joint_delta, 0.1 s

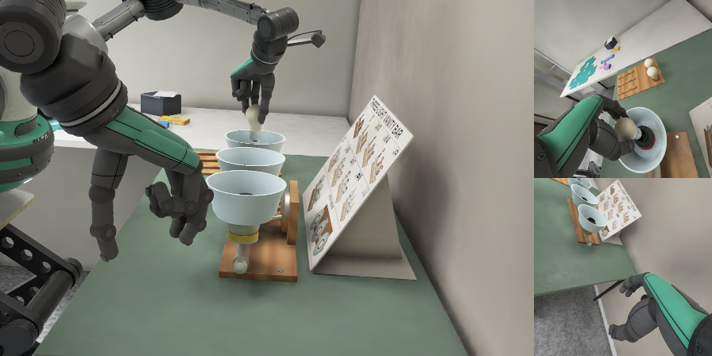R joints 114 100 -75 104 116 -84 -34, 424 -441 233, 1 -1 -100, 74 67 0, 62, tips 14 8 124, 23 85 125, 6 85 126, -10 40 66, -22 39 60. L joints 148 35 -131 92 110 -114 155, 504 279 211, -1 0 -100, 44 -90 0, 34, tips 15 -21 124, 24 -70 125, 7 -70 125, -10 -42 56, -22 -42 51. Torso joints 156. Base. Camera 533 -945 457, 0 95 -30, 100 2 6

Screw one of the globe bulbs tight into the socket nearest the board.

R500500500500500500500501t500500500i500500500m500500500r500500499l501500500 L498503500502498503499485t501484496i499510498m500508498r500500500l501501501 B500500500
